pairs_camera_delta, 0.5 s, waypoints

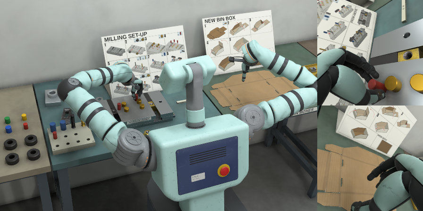R 376 -132 1760, -4 80 60, 25 -57 78, 29, tips 13 11 104, 13 68 105, 5 36 62. L -100 -46 1818, -3 80 60, -49 51 -71, 19, tips 13 -22 104, 20 -53 105, 6 -55 105. Base. Camera 1135, 4 -80 -60

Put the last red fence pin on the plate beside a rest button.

R: position x=+0 y=+0 z=+0 grip=+1 thumb thumb_x=+0 thumb_y=+0 thumb_z=+0 index index_x=+0 index_y=+0 index_z=+0 middle middle_x=+0 middle_y=+0 middle_z=+0 | L: position x=-1 y=-16 z=-15 rotation rx=+0.0 ry=-0.6 rz=-0.5 grip=+4 thumb thumb_x=+0 thumb_y=+1 thumb_z=+0 index index_x=+0 index_y=-4 index_z=+0 middle middle_x=+0 middle_y=-2 middle_z=+0 | base forward=+0 left=+0 turn_left=+0.0
